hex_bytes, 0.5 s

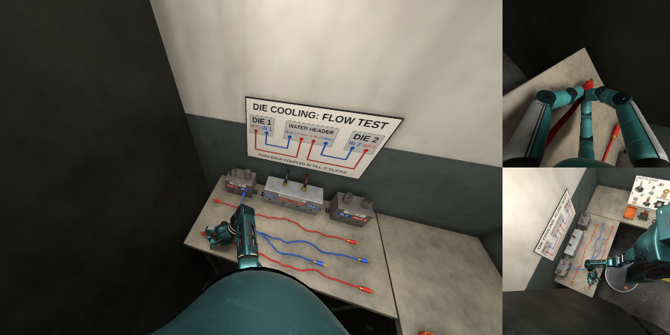R -202 801 315, -79 59 20, -7 -40 91, 5, tips 0 -14 152, 6 3 148, -11 6 151. Base. Camera 851, 0 73 68, 100 0 0

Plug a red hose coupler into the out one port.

70A98F7C75126BEA42FFF800800800800800800800800800800800800
